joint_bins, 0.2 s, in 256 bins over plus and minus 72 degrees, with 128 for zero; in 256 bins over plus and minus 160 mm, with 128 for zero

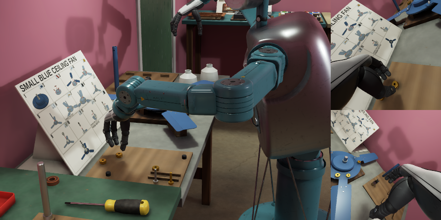R joints 150 67 -88 129 98 -85 51, 468 -230 273, 0 0 -100, 97 26 0, 86, tips 15 -4 124, 21 97 125, 4 98 125. L joints 111 82 -95 103 101 -50 -19, 563 390 54, 0 0 -100, -81 58 0, 28, tips 15 -26 124, 24 -68 126, 6 -69 126. Torso joints 96. Base. Camera 146 1512 616, 22 -91 -36, -97 -23 -2

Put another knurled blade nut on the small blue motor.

128 128 128 128 128 128 128 231 128 128 128 128 128 128 128 128 128 127 128 128 128 128 129 128 74 128 128 128 128 128 128 128 128 128 128 128 128 128
